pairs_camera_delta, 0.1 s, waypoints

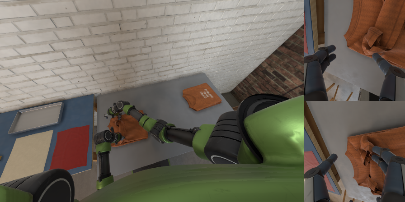R -344 148 902, -31 53 79, 94 4 34, 85, tips 0 -51 146, 12 51 147, -12 51 147. L -289 318 791, -31 53 79, 88 -16 45, 90, tips 0 54 146, 12 -53 147, -12 -53 146. Base. Head -15 58. Camera 931, 0 -53 -85

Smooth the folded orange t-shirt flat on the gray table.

R: position x=+6 y=+1 z=+5 rotation rx=+0.5 ry=+0.9 rz=-0.7 grip=-9 thumb thumb_x=+0 thumb_y=+5 thumb_z=+0 index index_x=+0 index_y=-5 index_z=+0 middle middle_x=+0 middle_y=-5 middle_z=+0 | L: position x=+13 y=-7 z=+6 rotation rx=+0.2 ry=+0.5 rz=+0.2 grip=+1 thumb thumb_x=+0 thumb_y=+0 thumb_z=+0 index index_x=+0 index_y=+0 index_z=+0 middle middle_x=+0 middle_y=+0 middle_z=+1 | base forward=+0 left=+1 turn_left=+0.0 | head pan=+0.6 tilt=+0.1
